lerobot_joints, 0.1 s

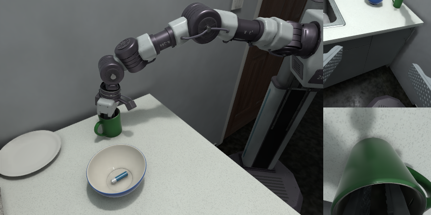R joints -51 120 -37 46 4 52 -153, 345 -817 26, 7 -16 -98, 100 0 7, 19. L joints 87 50 -38 142 -61 19 -58, 357 24 286, 13 -86 -49, -99 -16 1, 104. Torso joints 692. Camera 854 -561 536, -78 -10 -62, -13 99 1
{"right_j1.pos": -51.4, "right_j2.pos": 120.1, "right_j3.pos": -36.8, "right_j4.pos": 46.3, "right_j5.pos": 3.7, "right_j6.pos": 51.7, "right_j7.pos": -152.9, "right_grip.pos": 18, "left_j1.pos": 87.3, "left_j2.pos": 50.1, "left_j3.pos": -37.9, "left_j4.pos": 142.4, "left_j5.pos": -60.8, "left_j6.pos": 18.5, "left_j7.pos": -58.1, "left_grip.pos": 100, "t1.pos": 692.3}

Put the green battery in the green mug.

{"right_j1.pos": -45.8, "right_j2.pos": 122.2, "right_j3.pos": -41.2, "right_j4.pos": 47.0, "right_j5.pos": 3.3, "right_j6.pos": 54.6, "right_j7.pos": -153.3, "right_grip.pos": 18, "left_j1.pos": 87.3, "left_j2.pos": 50.2, "left_j3.pos": -37.8, "left_j4.pos": 142.4, "left_j5.pos": -60.7, "left_j6.pos": 18.6, "left_j7.pos": -58.1, "left_grip.pos": 100, "t1.pos": 692.4}
